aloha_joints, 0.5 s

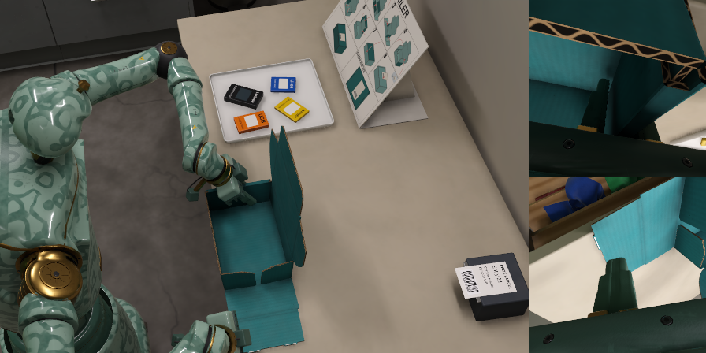R joints 78 92 -68 129 111 -62 56, 453 -324 82, 39 39 -83, -1 91 42, 0. L joints 101 26 -98 115 84 -102 125, 537 72 30, 51 2 -86, -1 100 1, 20. Torso joints 212. Base. Camera 387 -1004 1483, 11 61 -79, 98 -20 -2
[1.763, 0.455, -1.715, 2.008, 1.463, -1.773, 2.187, 0.18, 1.368, 1.614, -1.186, 2.253, 1.940, -1.091, 0.977, 0.00, 0.212, 0.000, 0.000, 0.000]

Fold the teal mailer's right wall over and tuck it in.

[1.753, 0.456, -1.718, 2.017, 1.433, -1.768, 2.197, 0.00, 1.205, 1.628, -1.487, 1.996, 2.511, -0.658, 0.033, 0.00, 0.213, 0.000, 0.000, -0.001]
